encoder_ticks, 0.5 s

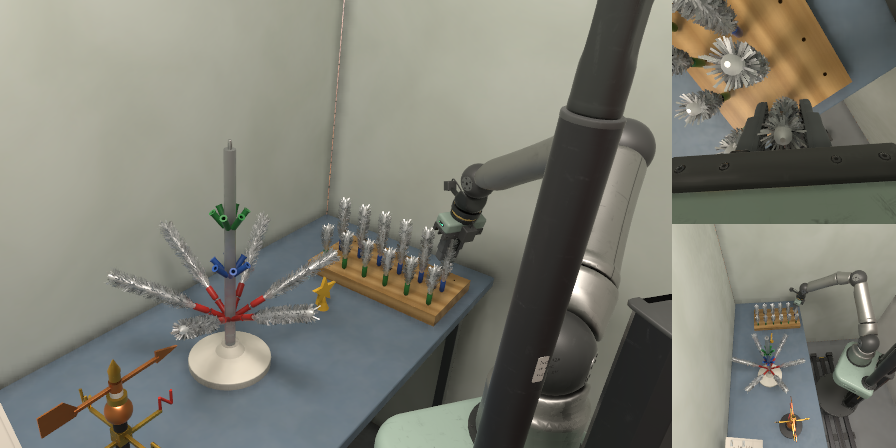R joints 54 54 49 94 -50 41 8, 617 -198 110, 26 3 -97, 10 -99 0, 31. Torso joints 547. Base. Camera -441 520 787, 83 -33 -45, -33 -94 8
2665,2662,2608,3119,1474,2510,2140,31,547,0,0,2048

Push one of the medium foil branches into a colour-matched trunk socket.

2683,2625,2639,3113,1513,2550,2114,27,547,0,0,2048
